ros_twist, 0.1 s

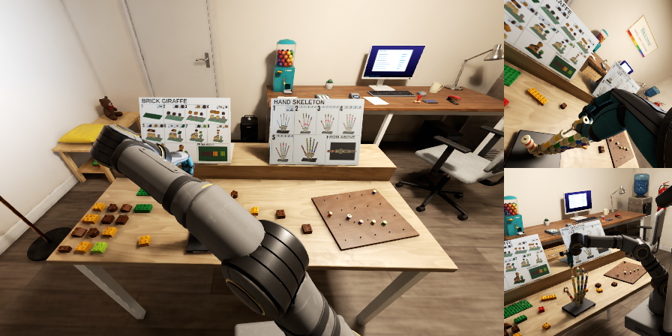R 447 310 1056, 9 -6 -99, 84 -52 11, 5, tips 14 30 104, 20 48 105, 6 46 105. Base. Camera 25 154 1415, 78 -6 -62, -7 -100 0

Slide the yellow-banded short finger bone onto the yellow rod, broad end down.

twist: {linear: {x: 0.000, y: 0.000, z: 0.000}, angular: {x: 0.00, y: 0.00, z: 0.00}}
gripper: {position: 0.000}
thumb: {thumb_x: 0.000, thumb_y: 0.000, thumb_z: 0.000}
index: {index_x: 0.000, index_y: 0.000, index_z: 0.000}
middle: {middle_x: 0.000, middle_y: 0.000, middle_z: 0.000}
cmd_vel: {linear: {x: 0.000, y: 0.000}, angular: {z: 0.00}}
